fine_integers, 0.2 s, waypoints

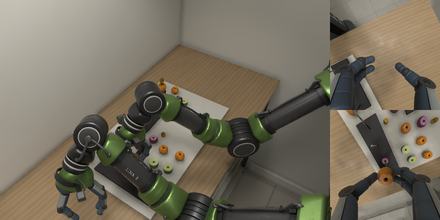R 605 109 175, 0 0 -100, -50 -87 0, 29, tips 0 -23 145, 12 22 146, -12 23 147. L 625 319 192, -26 22 -94, 65 76 0, 45, tips 0 32 145, 12 -30 147, -12 -31 147. Base. Camera 300 519 900, 30 -63 -71, -90 -43 0
60475,10925,17523,30326,-8141,29,2856,0,-2283,14489,1151,2215,14626,-1151,2350,14651,62534,31914,19152,-9811,-26338,-1738,4498,0,3153,14538,1152,-3049,14675,-1151,-3062,14665,0,0,0

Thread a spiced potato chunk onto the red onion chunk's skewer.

60408,10929,13737,30320,-8133,25,1366,0,-1499,14288,1151,1647,14455,-1152,1665,14479,62561,31894,19149,-9810,-26336,-1743,4518,0,3167,14537,1152,-3082,14664,-1151,-3044,14658,7,7,5
